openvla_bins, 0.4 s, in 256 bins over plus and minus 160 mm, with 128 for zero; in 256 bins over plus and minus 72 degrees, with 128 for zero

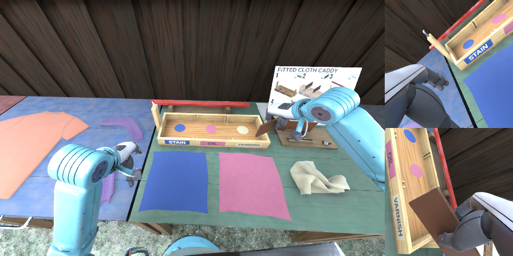R 320 -13 541, 29 51 81, -48 -65 58, 2, tips 15 38 125, 21 55 126, 4 54 125. L -194 128 466, 0 69 72, 8 72 -69, 96, tips 15 12 123, 21 -106 124, 4 -106 125. Base. Head -5 48. Camera 1370, 0 -67 -74

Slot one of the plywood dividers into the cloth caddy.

48 118 123 129 106 104 0 128 128 128 128 128 128 128 128 128 128 128 128 128 128 128 255 128 128 128 128 128 128 128 128 128 128 128 128 128 128
